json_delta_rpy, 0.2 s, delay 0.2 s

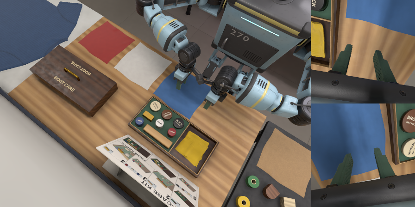R 415 -164 129, 10 8 -99, 99 -6 10, 41. L 429 0 132, 9 2 -100, -99 6 -8, 41. Base. Camera 926 -31 969, -37 -19 -91, -56 82 6

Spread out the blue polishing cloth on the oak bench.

{"right": {"position": {"x": -19.3, "y": -26.6, "z": -4.1}, "rotation": {"roll": -1.6, "pitch": 2.0, "yaw": 0.0}, "grip": 0.40}, "left": {"position": {"x": -17.3, "y": -20.0, "z": -4.5}, "rotation": {"roll": -0.3, "pitch": 1.5, "yaw": 0.0}, "grip": 0.40}}
